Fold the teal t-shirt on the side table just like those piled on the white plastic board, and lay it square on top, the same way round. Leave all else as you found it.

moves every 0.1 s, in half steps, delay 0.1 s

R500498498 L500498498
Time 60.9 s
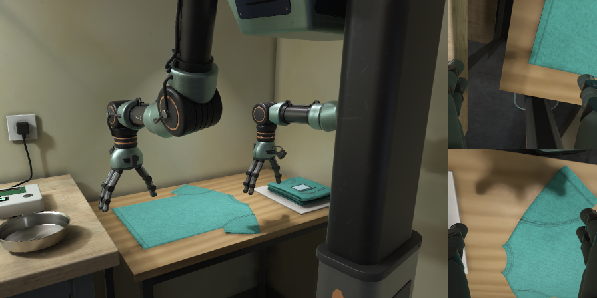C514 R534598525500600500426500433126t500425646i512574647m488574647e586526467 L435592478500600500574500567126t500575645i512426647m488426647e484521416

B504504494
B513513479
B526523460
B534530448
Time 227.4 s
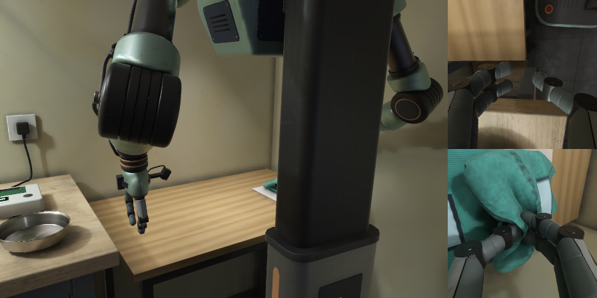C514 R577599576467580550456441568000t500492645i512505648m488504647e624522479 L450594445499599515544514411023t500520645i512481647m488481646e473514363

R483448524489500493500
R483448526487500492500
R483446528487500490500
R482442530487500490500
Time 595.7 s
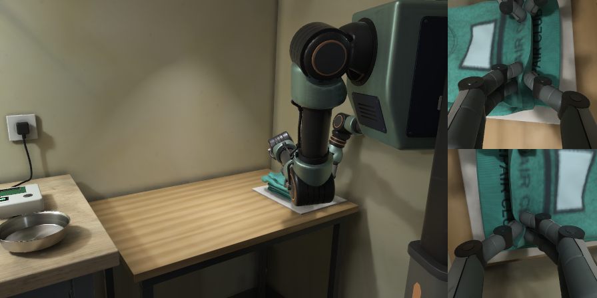C514 R593608572469595505449479583000t500492645i512504647m488508647e637539494 L571608558542576550550526418002t500510647i512493648m488489648e552571450

R502476496496500498500 L500474500496500496500
R502474498 L502474498494500495500
R502474496498500498500 L502476496494500497500
R503476494496500498500 L504476496494500497500
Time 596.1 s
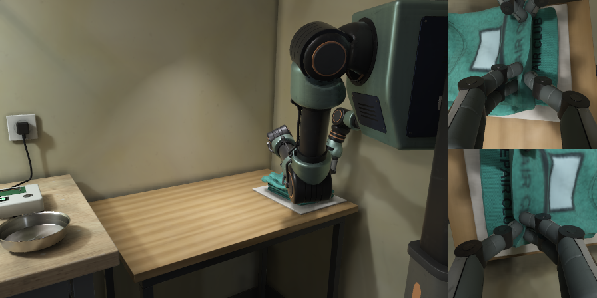C514 R593604572470595503449481584000t500492645i512504647m488507646e636538494 L571604558544577547551522417002t500510647i512493648m488490647e552570452

R505476494 L504474496496500498500
R505476494498500500500 L504476496496500498500
R505478494498500500500 L504478496496500498500
R505480494496500498500 L504480496496500498500
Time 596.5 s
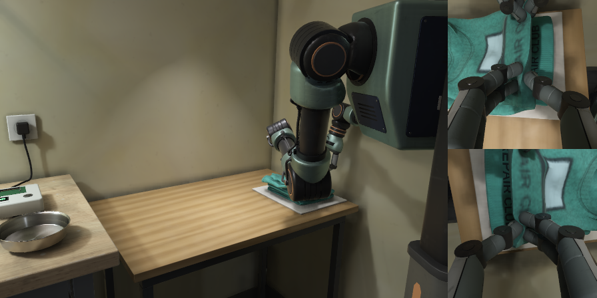C514 R594600571471596501448483584000t500492645i512504647m488507646e636538494 L572599558545577545551519416002t500510647i512493648m488490647e552569454

R505482494 L502482496496500498500
R505486494 L502486496
R502490496 L502490496
hold
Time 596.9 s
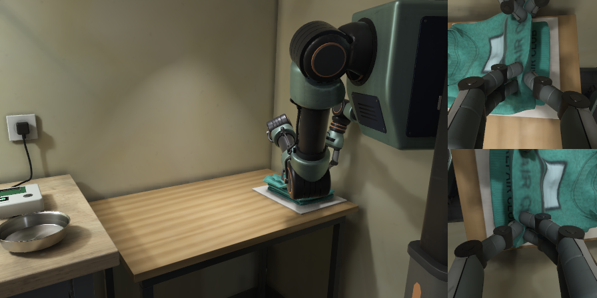C514 R594597571472596500448485584000t500492645i512504647m488507646e636538495 L573596557546578543552516416002t500510647i512493648m488490647e552569455

hold
hold
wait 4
R505496494 L502496496498500500500
R507496493498500500500 L505496494
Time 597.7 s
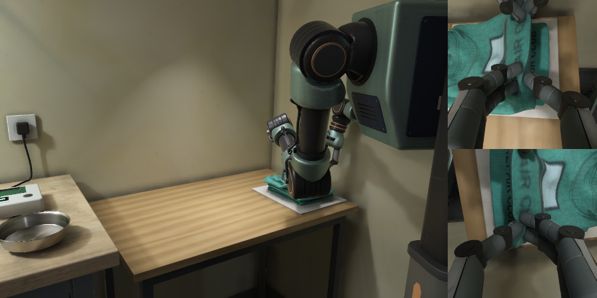C514 R594596571472596500448485584000t500492645i512504647m488507646e636538495 L573596557546578543552516416002t500510647i512493648m488490647e552569455

R509496491496500498500 L507496493498500498500
R509496491 L509498491498500498500
R507496489498500498500 L509498491498500498500
R508498487496500498500 L509498491
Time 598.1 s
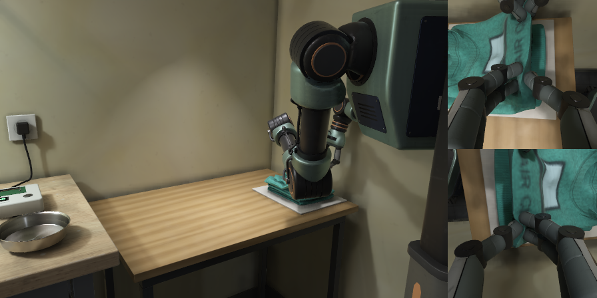C514 R596596570473596498448487584000t500492645i512504647m488507646e636538494 L574596556547578542552514416002t500510647i512493648m488490647e553569454

R509498489496500498500 L507500489498500500500
R509500489496500498500 L507502489496500500500
R509504489 L507506491
R507508489498500500500 L507510491498500498500
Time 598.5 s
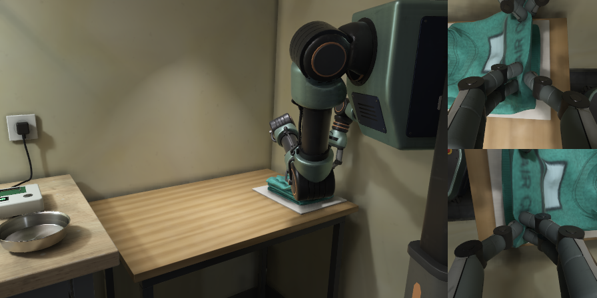C514 R597597567475597496448490585000t500492645i512504647m488507646e636539494 L576597554547578540552512415002t500510647i512493648m488490647e554569453

R507512489498500500500 L507514491
R507514489 L505514491
R507516491498500498500 L505516493
R505518491 L503518492498500500500
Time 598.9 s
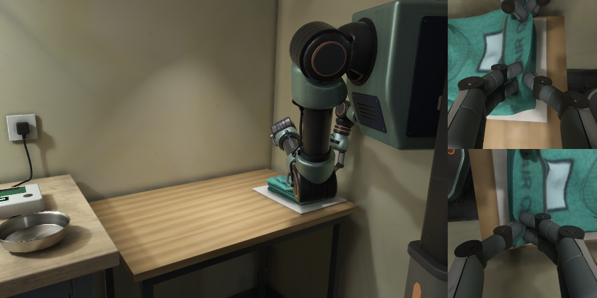C514 R599600566475597494448492585000t500492645i512504647m488507646e637541493 L577600553548578540552511415002t500510647i512493648m488490647e555570451

R505518491 L503518492
R505518491 L503518492
R505516493 L505518493
R503516492 L503516492
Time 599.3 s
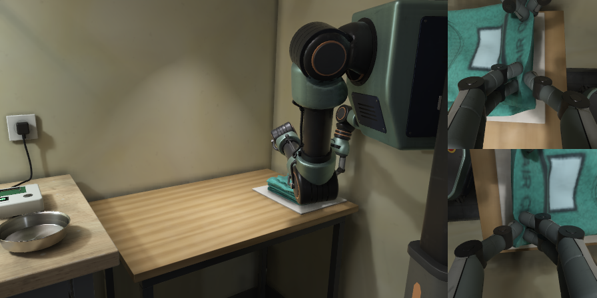C514 R600604565476597494448492585000t500492645i512504647m488507646e637543492 L578604552548578539552510415002t500510647i512493648m488490647e555570450

R503518492 L503514494
R503516492 L503514494
R503514494 L503514494
R503510494 L503512494
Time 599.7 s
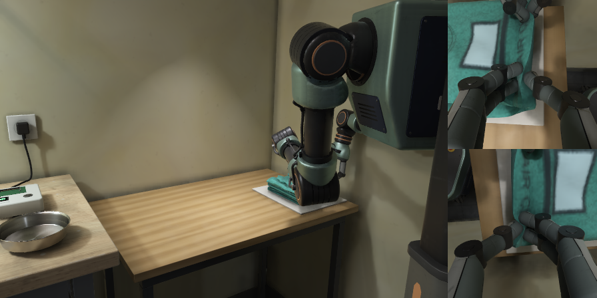C514 R600607564476597494448492585000t500492645i512504647m488507646e637543491 L578607551548578539552510415002t500510647i512493648m488490647e555570449

R503510494 L502508496
R503508494 L502508496
R502506496
hold
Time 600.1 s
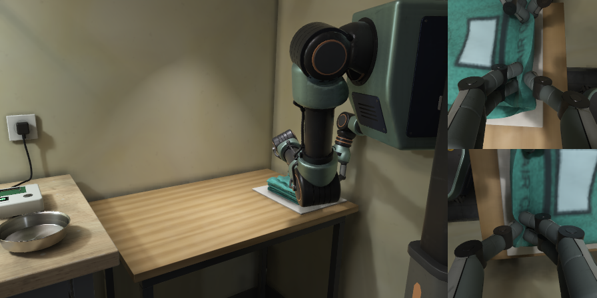C514 R600610563476597494448492585000t500492645i512504646m488507646e638544491 L578609551548578539552511415002t500510647i512493648m488490647e556571448

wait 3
Rt500506497i500497498m500496498 Lt500490495i500507497m500507497
Rt500489501i500514501m500512501 Lt500508499i500489500m500491500
Rt500471501i500532501m500525501 Lt500527500i500473500m500475500
Rt500468501i500536501m500530501 Lt500530500i500467500m500469500
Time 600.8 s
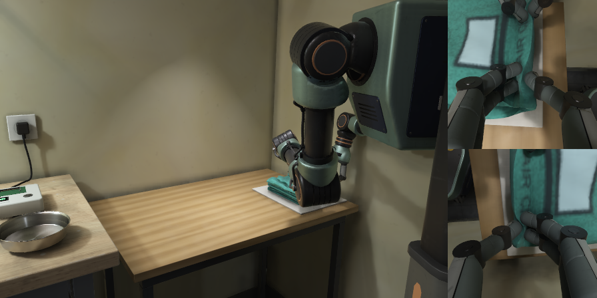C514 R600610563476597494448492585017t500481646i512515647m488516647e638544491 L579610551548578539552510415018t500519646i512484648m488483647e556571448

Rt500473500i500529500m500532499 Lt500528499i500474499m500468498
Rt500486499i500516499m500527497 Lt500514498i500484498m500475497
Rm500520496 Lt500506499i500492499m500482497
Rm500508498 Lm500489498
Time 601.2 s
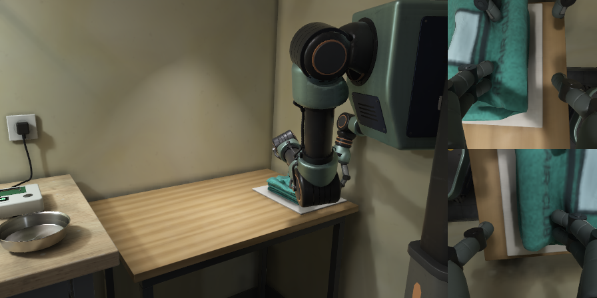C514 R600610563476597494448492585074t500456646i512543647m488550645e638544491 L578610551548578539552510415074t500544645i512457647m488450645e556571448

R500496496m500498501
R503496494m500493502 L500496496m500499500
R503494492m500493502 L503494494m500502501
R503488492498500500500 L505490493498500498500m500504502
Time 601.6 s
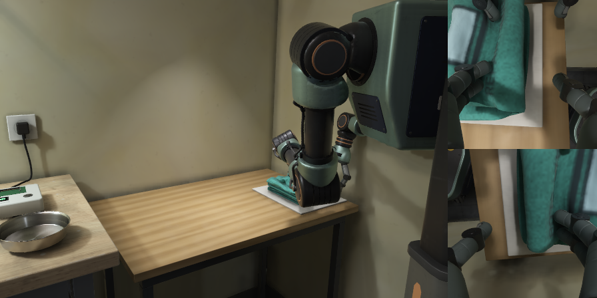C514 R601610563476597494448492585074t500455645i512544647m488548646e638545490 L578610550548578539552510415077t500545645i512456647m488446644e556571448

R503486494496500498500 L505486493496500498500m500507502
R502486496496500498500 L502486496496500498500m500508501
R500486496496500498500 L500486498498500498500m500506501
R500484496496500498500 L500484498496500496500
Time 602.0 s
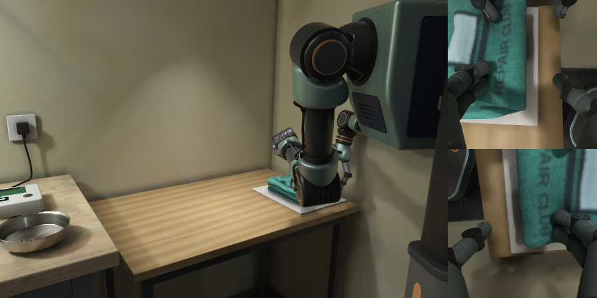C514 R601607562477597491448495585072t500455645i512544647m488544647e638544491 L579607550549578537552507415073t500545645i512456647m488454646e556571448

R500482496496500496500 L500482496496500496500
R503480494496500496500 L502480496496500496500
R503478494496500496500 L502480496497500494500
R503478494496500496500 L502478496495500493500
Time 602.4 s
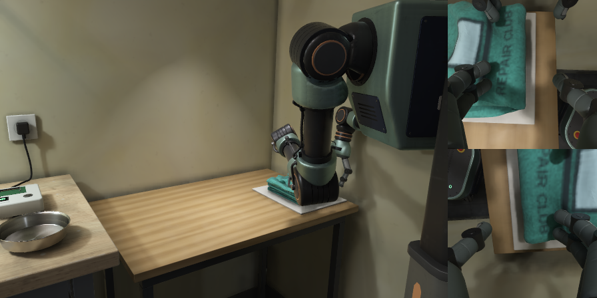C514 R601604562480597489448499585072t500455645i512544647m488544647e637542492 L580604549552577535553503415072t500545645i512456647m488456647e555570450

R503478494494500495500 L501480494495500493500
R503478492494500495500 L501478494495502493500
R505476493494500495500 L503478490495502493500
R505476493496500498500 L503476490494500495500
